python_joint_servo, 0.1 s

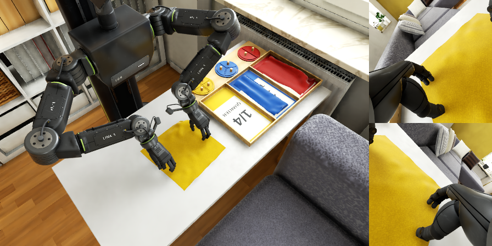R joints 88 49 -103 125 41 -70 84, 487 -136 18, 2 0 -100, 100 6 2, 49, tips 13 8 105, 20 70 105, 5 70 105, -8 34 56, -18 33 50. L joints 105 24 -122 120 49 -70 114, 477 50 18, 2 -1 -100, -100 -7 -2, 49, tips 12 -8 104, 20 -70 106, 5 -70 105, -8 -34 56, -18 -33 50. Torso joints 513. Base. Camera 904 -367 926, -45 37 -81, 68 73 -5
right.servo_j([1.528, 0.860, -1.805, 2.176, 0.714, -1.229, 1.463])
right.gripper.move(0.049)
right.move_thumb(0.013, 0.008, 0.105)
right.move_index(0.020, 0.070, 0.105)
right.move_middle(0.005, 0.070, 0.105)
right.move_ring(-0.008, 0.034, 0.056)
right.move_little(-0.018, 0.033, 0.050)
left.servo_j([1.836, 0.426, -2.130, 2.099, 0.851, -1.230, 1.983])
left.gripper.move(0.049)
left.move_thumb(0.012, -0.008, 0.104)
left.move_index(0.020, -0.070, 0.106)
left.move_middle(0.005, -0.070, 0.105)
left.move_ring(-0.008, -0.034, 0.056)
left.move_little(-0.018, -0.033, 0.050)
torso.move(0.513)
base.move(0.000, 0.000, 0.000)

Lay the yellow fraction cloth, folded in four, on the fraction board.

right.servo_j([1.524, 0.860, -1.806, 2.174, 0.708, -1.226, 1.465])
right.move_thumb(0.012, 0.008, 0.104)
right.move_ring(-0.008, 0.034, 0.055)
right.move_little(-0.018, 0.033, 0.051)
left.servo_j([1.831, 0.424, -2.132, 2.097, 0.845, -1.229, 1.986])
left.move_thumb(0.012, -0.009, 0.104)
left.move_index(0.020, -0.070, 0.105)
left.move_ring(-0.008, -0.034, 0.055)
